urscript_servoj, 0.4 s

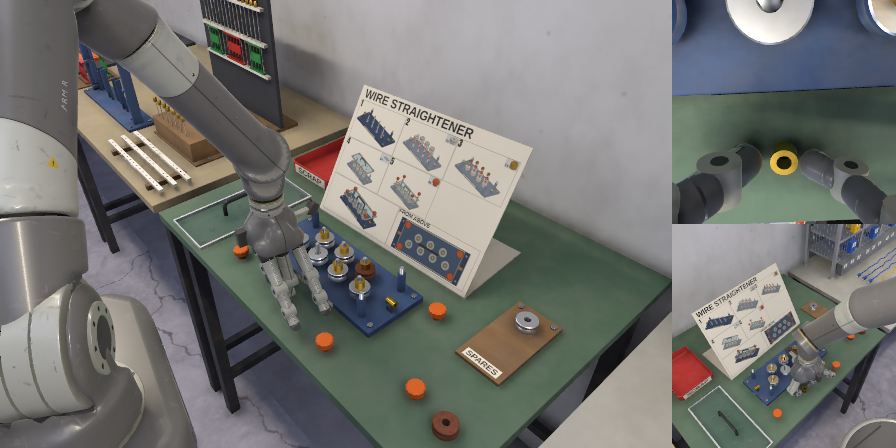R joints -72 43 -36 119 36 39 79, 404 307 24, 0 0 -100, 8 -100 0, 26, tips 0 -28 175, 30 124 157, 0 22 177, -30 121 160. Torso joints 767. Base. Camera 161 -420 725, 37 71 -60, 88 -48 -4
servoj([-1.2627, 0.7480, -0.6217, 2.0724, 0.6292, 0.6740, 1.3860])
rq_move(211)
set_thumb([0.000, -0.028, 0.175])
set_index([0.030, 0.124, 0.157])
set_middle([0.000, 0.022, 0.177])
set_ring([-0.030, 0.121, 0.160])
set_torso([0.767])
set_base([0.000, 0.000, 0.0000])

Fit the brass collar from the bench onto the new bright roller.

rq_move(227)
set_thumb([0.000, -0.022, 0.176])
set_index([0.030, 0.125, 0.156])
set_middle([0.000, 0.018, 0.178])
set_ring([-0.030, 0.125, 0.157])
